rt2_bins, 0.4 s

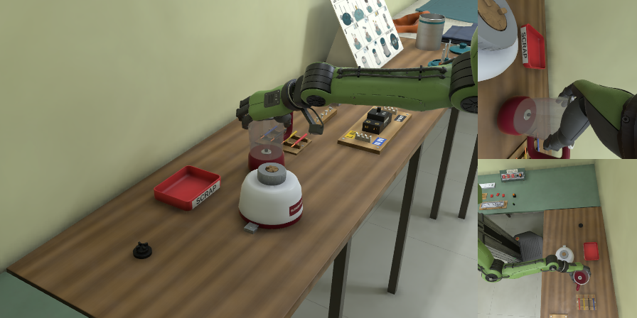R 506 -509 124, 17 -69 -70, 97 24 0, 75, tips 14 2 125, 22 92 125, 4 93 125, -12 90 121. Base. Camera 219 592 656, 27 -83 -48, -95 -30 0

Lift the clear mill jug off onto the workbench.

0 128 128 123 128 128 129 94 128 128 128 128 128 128 128 128 128 128 128 128 128 128 128
